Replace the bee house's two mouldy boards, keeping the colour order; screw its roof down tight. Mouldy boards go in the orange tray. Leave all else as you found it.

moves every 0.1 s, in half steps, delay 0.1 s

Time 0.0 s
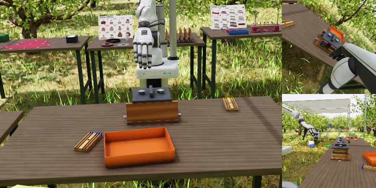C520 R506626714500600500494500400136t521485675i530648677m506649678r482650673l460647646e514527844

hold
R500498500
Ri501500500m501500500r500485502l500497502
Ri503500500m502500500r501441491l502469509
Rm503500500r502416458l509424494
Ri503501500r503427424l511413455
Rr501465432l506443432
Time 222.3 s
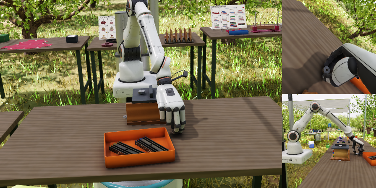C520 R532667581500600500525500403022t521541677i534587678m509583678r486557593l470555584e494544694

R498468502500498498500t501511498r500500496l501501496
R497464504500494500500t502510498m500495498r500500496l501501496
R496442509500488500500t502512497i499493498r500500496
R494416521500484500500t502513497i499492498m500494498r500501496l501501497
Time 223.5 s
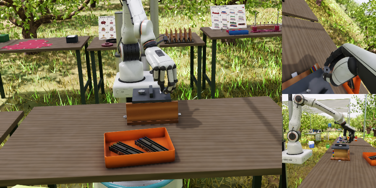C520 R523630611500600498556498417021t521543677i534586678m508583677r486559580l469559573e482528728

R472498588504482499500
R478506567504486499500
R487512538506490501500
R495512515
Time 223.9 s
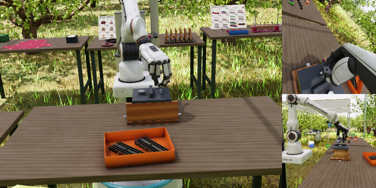C520 R518630628501600498566498425021t521543677i534586678m509583677r486561580l469559572e479526744

R497508504
hold
hold
hold
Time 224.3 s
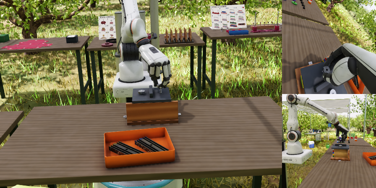C520 R518631629500600500567500426021t521543677i534586678m509583677r486561580l469559572e479526744

R500500500
R500502498
R503506496
R500508498
R500508500
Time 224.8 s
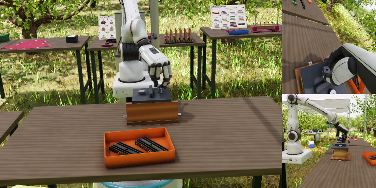C520 R518632628500600501567500426021t521543677i534586678m509583677r486561580l469559572e479526743

R498508502
hold
hold
R500500502
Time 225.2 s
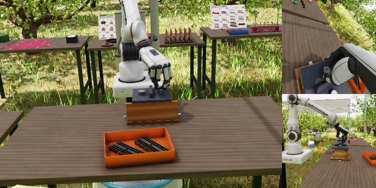C520 R518634628500600500567500426021t521543677i534586678m509583677r486561580l469559572e479526742

hold
hold
R498504502
R498510502
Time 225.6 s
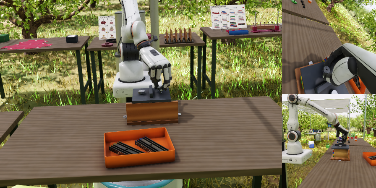C520 R518634628500600500567500426021t521543677i534586678m509583677r486561580l469559572e479526742

R498512502
R498512502498502500500
R500506502498516500500
R499500504500530500500
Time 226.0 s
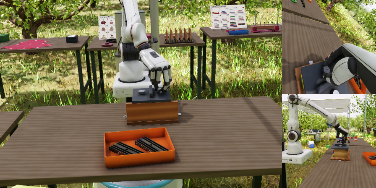C520 R518637628500600500567500426021t521543677i534587678m509583678r486561580l469559572e479526741

R499500504500536500500
R498500502500536500500
R500500502500534500500t504514497i498490497
R500500502500532502500
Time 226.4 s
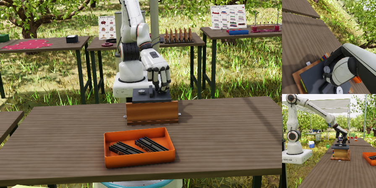C520 R518637628501600500546500411021t520543677i534586678m509583678r486561580l469559572e478526745

R500500502500530502500
R500498502500522500500t502508498i499495498m500497499
R500496502500512500500t500501500i500499500m500499500
Rt500499500i500501500m500501500
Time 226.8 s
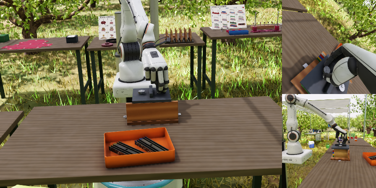C520 R518637628501600500527500404021t520542677i534586678m509583678r486561580l469559572e478526748

Rt500499500i500502500m500502500
Rt500498500i500502500m500502500
Rt500498500i500503500m500503500
Rt501493500i500508500m500511500r500498503l501498503
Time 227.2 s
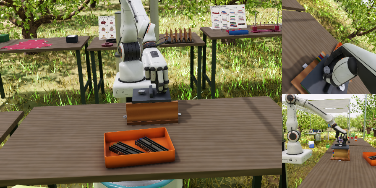C520 R518637629500600500525500403026t520540677i534589678m509586678r486561580l469559572e478526748

Rt501491500i500511500m500514500r500499505l501497508
Rt501494500r500496507l500499506
Rr500498508l500499504
Rr500499507l500500502
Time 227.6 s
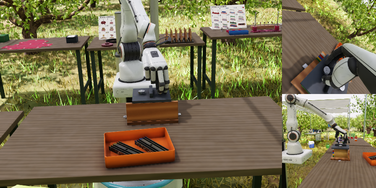C520 R518637629500600500525500403046t521532677i534600679m509599678r486558586l469557579e478526748

R499498496r500500506l501500502
R501500482r500500503l501500502
R507500475r500500502l501500502
R516500480l500500502
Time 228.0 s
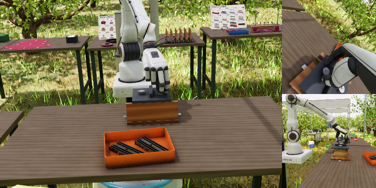C520 R519637626500600501525501403048t521531677i534600679m509600678r486557593l469556581e478526746

R522498490t501504499l500500503
R525498486t503508499
R520500477t504512499
R509498471t503516498l501499501
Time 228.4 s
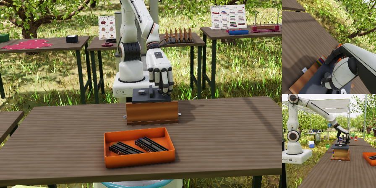C520 R523637623500600501525501403058t521521678i534600679m509600678r486557594l469556584e480526742

R498498467t500520498
R487498469t496522497
R476498473t491520497
R468498484
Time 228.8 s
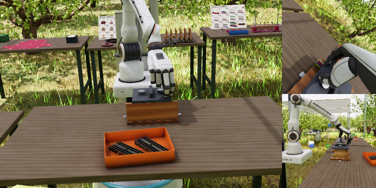C520 R524637618500600501524501403041t533538676i534600679m509600678r486557594l470555585e481527737

R468498498t487503499
R472498511t494495501
R478498518t499490502
R486500524t503489502
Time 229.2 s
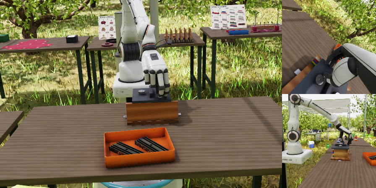C520 R517637617500600500525500403037t518542675i534600679m509600678r486557594l470555585e480527737

R495500528
R505500529t504492502
R515498527t505491502
R523500518t507494501
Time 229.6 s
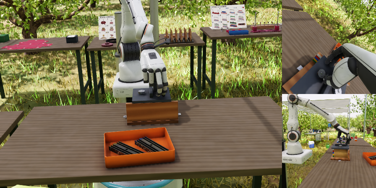C520 R516637623500600500525500403046t516533677i534600679m509600678r486557594l470555585e479526742

R529500509t508498500
R529498497t508502500
R527498487t507505500
R520498477t505508499
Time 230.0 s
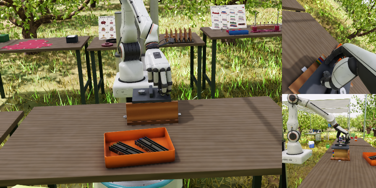C520 R522637624500600500525500403056t523523678i534600679m509600678r486557594l470555585e479526743

R509498471t501511499
R499498469498500500500t498513498
R487498471t494515498
R478498478t492511498
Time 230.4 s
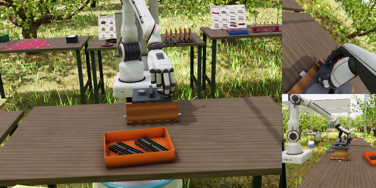C520 R524637619500600501524501403050t532529677i534600679m509600678r486557594l470555585e481527738

R470498484
R466498496t487504500
R470500511t487497500
R476500520t489494501
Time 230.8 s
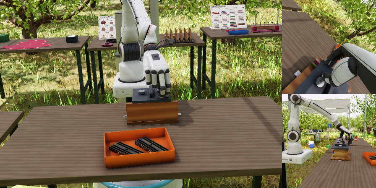C520 R518637616500600500524500403036t525543675i534600679m509600678r486557594l470555585e481527736

R483500525t491491501
R495498528t499492502
R505500527t505495501
R514500523t507496501
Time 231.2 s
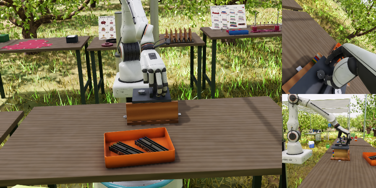C520 R516637622500600500525500403044t514535676i534600679m509600678r486557594l470555585e479526741

R521500516t508498501
R527498507t510499501
R529498497t511503500
R527498487t510507500
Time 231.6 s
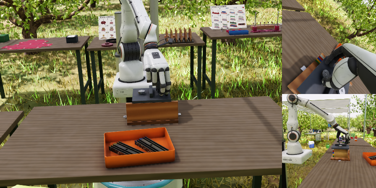C520 R520637625500600500525500403053t517526677i534600679m509600678r486557594l470555585e479526744

R520498477t507510499
R509498471t502513499
R497498469t498513498
R487498471t494513498
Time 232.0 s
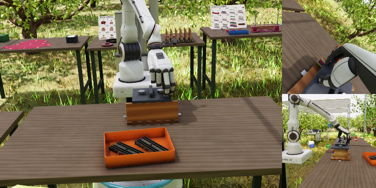C520 R524637620500600500525500403050t531529678i534600679m509600678r486557594l470555585e481527739

R478498478t492509498
R468498486t489505499
R466498498t487498500
R470498509t489494501
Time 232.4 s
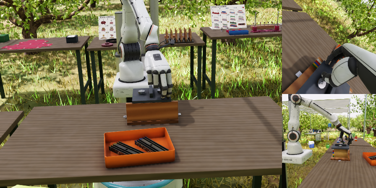C520 R520637616500600500524500403036t527543675i534600679m509600678r486557594l470555585e481527736

R476500518t491492501
R485500526t494489501
R495500528t499492501
R505500527t502493501
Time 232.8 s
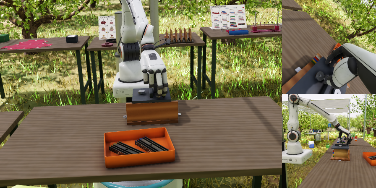C520 R516637620500600500525500403043t515536675i534600679m509600678r486557594l470555585e480527740

R512498523t504495501
R520498516t506497501
R525498507t507499501
R527498497t509501501
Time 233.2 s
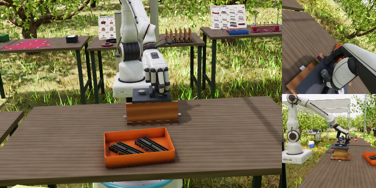C520 R519637624500600500525500403052t515527677i534600679m509600678r486557594l470555585e479526744

R525498486t509505500
R518500477t508510500
R509500471t505514499
R497498469t501517498
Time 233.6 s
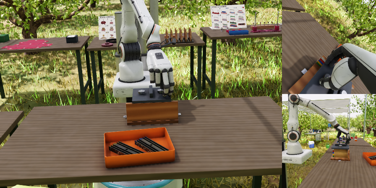C520 R524638622500600501525501403059t527520678i534600679m509600678r486557594l470555585e480527740

R487498471t496519498
R478496476t492517498
R472498485t490513498
R467498494t483508498
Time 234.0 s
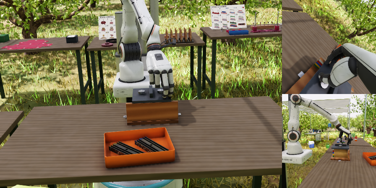C520 R522637617500600500524500403039t534540676i534600679m509600678r486557594l470555585e481527737

R470500507t486498499
R478500518t489494501
R486500522t496491502
R493498525t500489502
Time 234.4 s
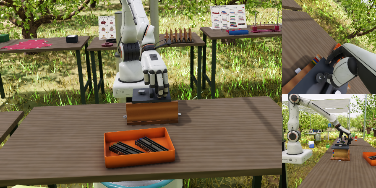C520 R517637619500600500525500403036t516543674i534600679m509600678r486557594l470555585e480527739

R504500525t502490502
R512500523t504490502
R516500525t508492502i499498500m500498500
R508496534t511492502
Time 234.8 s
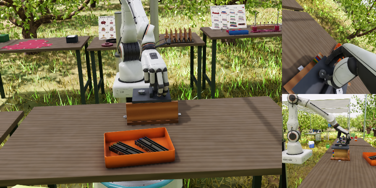C520 R517637623500600499525499403043t511536675i534600679m509600678r486557594l470555585e479526743

R499494538t514495502
R496494524t506501500
Rt500504500
Rt498504499
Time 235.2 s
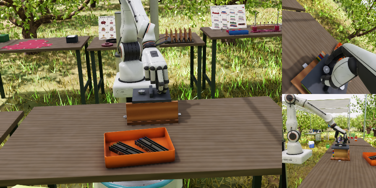C520 R518637629500600499525499403046t524531677i533598679m509598678r486557594l470555585e477526749

hold
hold
R498500502500488500500t499501500i500498500m500499500
R498500502500474500500t499502499i500497499
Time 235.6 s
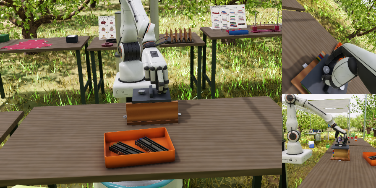C520 R518637629500600500526500403043t522534677i533598679m509598678r486557594l470555585e478526749

R498500500500470500500t500508499i500494499m500496499r500500498l500501498
R498500500500470500500t500501500i500499500m500499500r499500500l500500499
R500500502500466498500t501506499i500497499m500497499r500500498l500500498
R498498500500462498500t500497501i500503500m500501500r500500501l500500501
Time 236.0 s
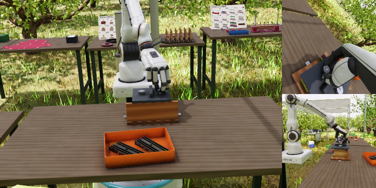C520 R518637629499600500548500412035t522539676i533594678m509596678r486557593l470556584e478526747

R498498500500460500500
R500500500500460500500
R500500500500466498500t500503500i500497500m500497500
R498504502502480498500t500506500m500496500
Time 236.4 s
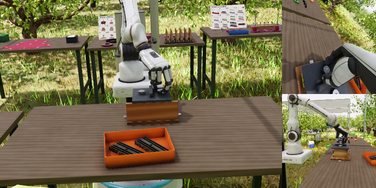C520 R518637629499600499571500430038t522537677i533596678m509596678r486557593l469556584e479526741

R496504501m500496500
R498502502t500504500i500496500m500496500
Rt500504500i500501500m500496500
Rt500504500m500496500
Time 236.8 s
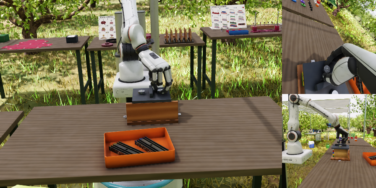C520 R518638629500600500575500434028t522543677i533592678m509591678r486557594l469556584e479527738

Rt499504500m500496500
Rt500499500m500496500
Rt500507498i500497500m500498499r500500499l501500499
Rt501517495i499492499m500494497r500500496l501500496
Rt501519494i499492498m500493496
R500500502498506500500t501513496i499495499m500495498r500500496l501501496
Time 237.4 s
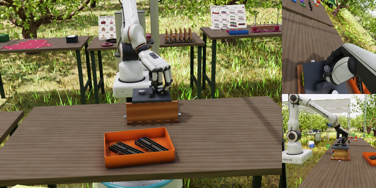C520 R518638629500600500575500434023t522546676i533592678m509588678r486557592l470556583e479527738

R500500500498522500500t501515495i499494498m500494497r500500496l501501496
R500498500500538500500t502518494i499493498m500493497r500500496
R500498502500544500500t503522493i499491497m500491496r500501496l500501497
R498498500500540500500t505524492i499490497m499490496r500501496l500501497
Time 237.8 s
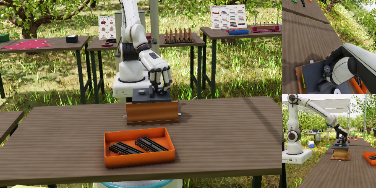C520 R518638629500600500564500423021t520547676i533591677m509587677r486557587l470557578e479526742

R498498500500532502500t507525492m499489496r500501496l500501497
R500498500500530502500i498490497r499501496l500501497
R500498500498530502500t508524492l500501497
R500498500498530500500
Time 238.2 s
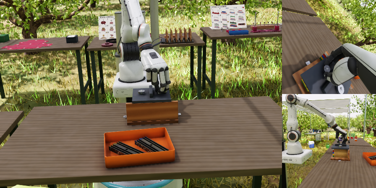C520 R518638629500600501544501410019t518548675i534591677m508586677r486558583l470558575e478526746

R500498500500530500500t509524492r500502499l500501499
R500498498500532502500
R500498498500532502500
R500498498500532500500t510524492r499502499
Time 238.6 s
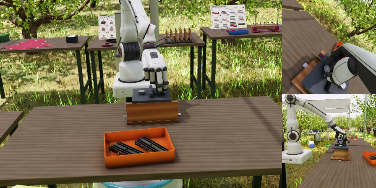C520 R518638629500600501519500402019t518548676i534590677m508586677r486560580l469560573e478526748

R500498498500536500500
R500498498500542502500t512525492
R501498496500546502500
R503496496500550502500
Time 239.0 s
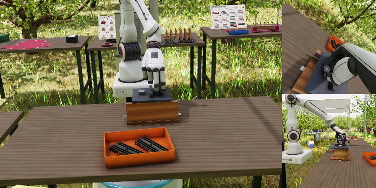C520 R517638630501600501492501400017t517548675i534590677m508584676r485561580l469560572e478526747

R503496496498552502500t513525491i498490497m500495497
R501496494498548502500
R501498494500546500500
R498500502500488500500t517525491
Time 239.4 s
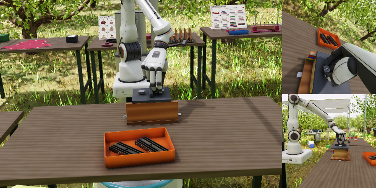C520 R518638630500600499458500409017t515548675i534589677m509584676r485561580l469560572e481527742

Rt521525491m498492496
hold
Rt515523492i497487496m499494498
hold
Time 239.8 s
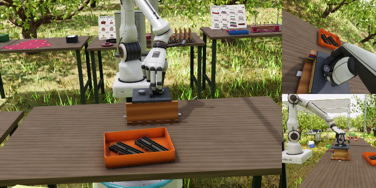C520 R517638630499600499464499407017t519549675i534591677m509583675r485561580l469560572e480526743

R499498496500502498500t509514496i498492498m499497499
R499494496500496498500t502503500i500499500m500499500
R498494498500492498500t500499500i501501500m500501500
R500494498500490498500i501502500m501502500
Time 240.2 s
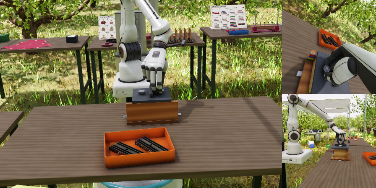C520 R518638630500600499465499406018t518549675i534591677m509583676r485561580l469560572e479526744

R500494498500490500500t501499499i500502500m501503499
Rt501498500i500503500m501504500
R500496498500492500500t502492500i500506500m500509500r500498503l501498503
R500500500500474500500t503490500i500504500m500511501r501496505l500498504
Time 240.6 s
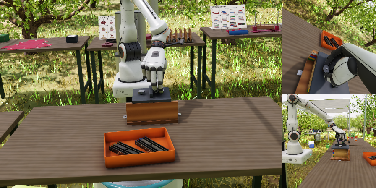C520 R517637630500600499472499404024t518545676i534594677m509587676r485561580l469560572e479526745

R498500502500460498500t503491501m500509502r500497509l501497508
R498498502500456498500t502496501i499498501m500504502r500499506l501499504
R496496499500458500500t501500501m500500501r500500504
R496498499500462500500r500500503l500500502
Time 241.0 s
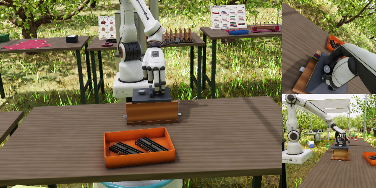C520 R518637630500600500498500400041t521535676i534598678m509597678r486557588l469557579e477526748

R498498500500466500500t500501500r500500503
R498498500500470500500r500500503
R498498500500472498500r500500503l501500502
R498500500500470498500l501500502
